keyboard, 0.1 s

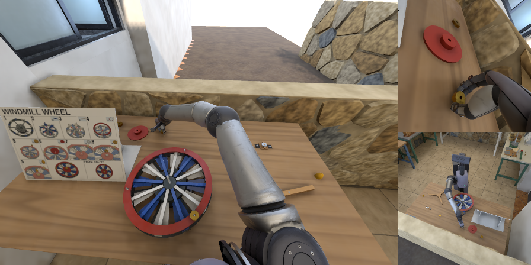R -206 526 524, 0 100 0, -65 0 76, 21, tips 12 20 104, 20 54 106, 6 54 105, -8 34 55. Base. Head -26 46. Camera 540, 0 72 70, 100 0 0

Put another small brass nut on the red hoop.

> r1 x18 thumb 0 3 -1 index 0 -1 -1 middle -1 -1 0 ring 0 0 -1
